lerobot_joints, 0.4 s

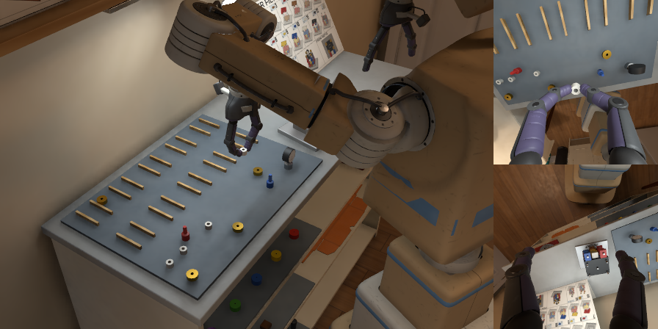R joints 132 10 -116 95 -69 38 84, 387 -133 267, 0 0 -100, 0 100 0, 126, tips 0 -74 146, 0 74 147. L joints 118 37 -119 109 -72 15 -96, 383 286 158, 1 0 -100, 26 -97 0, 10, tips 0 14 146, 0 -13 146. Torso joints 503. Base. Camera -445 777 871, 67 -41 -62, -52 -86 0
{"right_j1.pos": 132.2, "right_j2.pos": 9.8, "right_j3.pos": -115.6, "right_j4.pos": 95.5, "right_j5.pos": -68.8, "right_j6.pos": 38.5, "right_j7.pos": 83.7, "right_grip.pos": 100, "right_thumb_x.pos": 0.0, "right_thumb_y.pos": -74.4, "right_thumb_z.pos": 146.1, "right_index_x.pos": 0.0, "right_index_y.pos": 73.7, "right_index_z.pos": 146.7, "left_j1.pos": 117.9, "left_j2.pos": 37.3, "left_j3.pos": -119.0, "left_j4.pos": 109.3, "left_j5.pos": -71.8, "left_j6.pos": 15.2, "left_j7.pos": -95.9, "left_grip.pos": 8, "left_thumb_x.pos": 0.0, "left_thumb_y.pos": 14.0, "left_thumb_z.pos": 145.8, "left_index_x.pos": 0.0, "left_index_y.pos": -13.1, "left_index_z.pos": 146.2, "t1.pos": 502.8, "forward.pos": 0.0, "left.pos": 0.0, "turn_left.pos": 0.0}

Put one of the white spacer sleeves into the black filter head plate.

{"right_j1.pos": 132.2, "right_j2.pos": 9.8, "right_j3.pos": -115.5, "right_j4.pos": 95.5, "right_j5.pos": -68.7, "right_j6.pos": 38.4, "right_j7.pos": 83.8, "right_grip.pos": 100, "right_thumb_x.pos": 0.0, "right_thumb_y.pos": -74.4, "right_thumb_z.pos": 146.1, "right_index_x.pos": 0.0, "right_index_y.pos": 73.6, "right_index_z.pos": 146.8, "left_j1.pos": 115.5, "left_j2.pos": 21.7, "left_j3.pos": -113.6, "left_j4.pos": 101.9, "left_j5.pos": -71.7, "left_j6.pos": 19.0, "left_j7.pos": -86.5, "left_grip.pos": 0, "left_thumb_x.pos": 0.0, "left_thumb_y.pos": 7.8, "left_thumb_z.pos": 143.7, "left_index_x.pos": 0.0, "left_index_y.pos": -4.4, "left_index_z.pos": 143.1, "t1.pos": 502.8, "forward.pos": 0.0, "left.pos": 0.1, "turn_left.pos": 0.0}
